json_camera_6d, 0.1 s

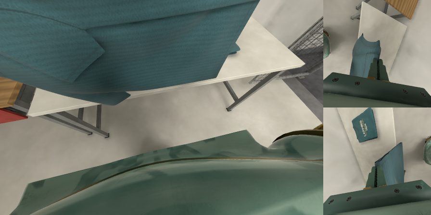R 226 -296 157, -12 -9 99, 19 98 11, 3. L -382 -169 100, -13 -9 99, -19 -98 -11, 3. Base. Camera 515, 0 -44 -90
{"right": {"position": [0.226, -0.296, 0.157], "rotation": [0.975, -0.197, 0.099, 0.186, 0.977, 0.107], "gripper": 0.003}, "left": {"position": [-0.382, -0.169, 0.100], "rotation": [-0.974, 0.200, -0.110, -0.188, -0.976, -0.112], "gripper": 0.003}, "base": [0.000, 0.000, 0.000]}

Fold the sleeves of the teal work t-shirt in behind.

{"right": {"position": [0.226, -0.284, 0.182], "rotation": [0.975, -0.197, 0.100, 0.186, 0.977, 0.106], "gripper": 0.001}, "left": {"position": [-0.381, -0.157, 0.124], "rotation": [-0.973, 0.201, -0.110, -0.188, -0.976, -0.113], "gripper": 0.002}, "base": [0.000, 0.000, 0.000]}
